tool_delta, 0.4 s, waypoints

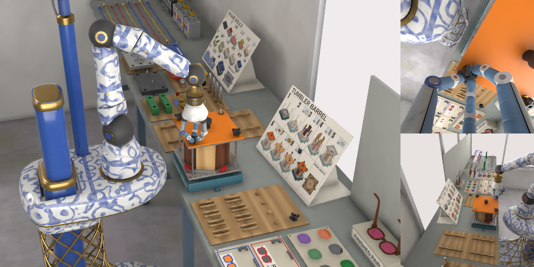R -15 1129 1770, 1 100 -1, 95 0 31, 16, tips 0 -13 144, 27 2 147, 3 7 142. Base. Camera 1349, 0 53 85, 100 0 0

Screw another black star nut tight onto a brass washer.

R507498498500500502550t500467502i511520499m465511504 B500500500
